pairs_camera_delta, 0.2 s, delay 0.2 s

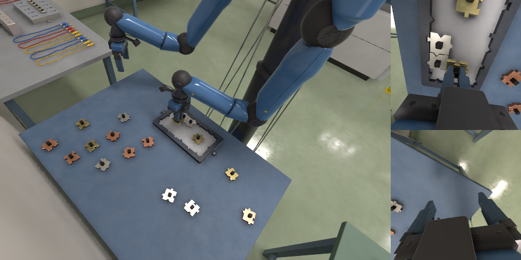R -363 -340 996, -12 57 81, 4 -82 58, 94. L -80 -63 926, -13 56 82, -65 57 -49, 13. Base. Camera 791, 12 -57 -81

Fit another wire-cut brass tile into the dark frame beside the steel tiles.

R: position x=+0 y=+0 z=+0 | L: position x=-1 y=+5 z=+8 rotation rx=+0.2 ry=-0.1 rz=+0.1 grip=-13 | base forward=+0 left=+0 turn_left=+0.0
